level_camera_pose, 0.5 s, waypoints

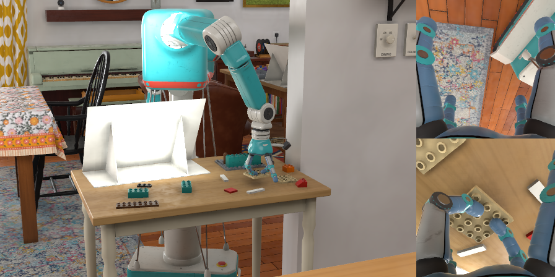R 171 565 1858, -1 100 0, -86 -1 -52, 15, tips 0 -12 112, 87 0 116, 0 16 112, -86 0 117. L -210 863 2715, 7 100 -4, 95 -8 -31, 126, tips 0 73 123, 73 0 123, 0 -73 123, -73 0 123. Base. Camera 1339, 0 23 97, 100 0 0
R543641714499600500414499448015t500500500i500500500m500500500r500500500 L447716929507600496595492469126t500500500i500500500m500500500r500500500 B500500500

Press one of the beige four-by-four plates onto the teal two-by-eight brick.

R542636728499600500412499453000t500503498m500494497r499500499 L447716929507600496595493469126
